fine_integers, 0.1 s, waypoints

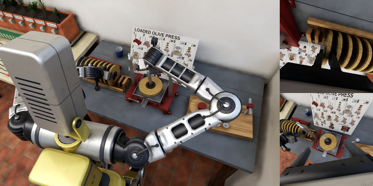R 461 -170 342, 54 20 -82, 35 -94 0, 110. L 554 124 124, 63 -11 -77, 18 98 0, 22. Base. Camera -142 -334 999, 55 22 -81, 25 -96 -9
46064,-17026,34220,-28510,-5096,-9012,11000,55432,12443,12367,2198,24393,-785,2155,0,0,0

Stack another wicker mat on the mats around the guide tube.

46107,-17034,34275,-28508,-5101,-9010,11000,55399,12485,12431,2188,24385,-786,0,-15,7,0
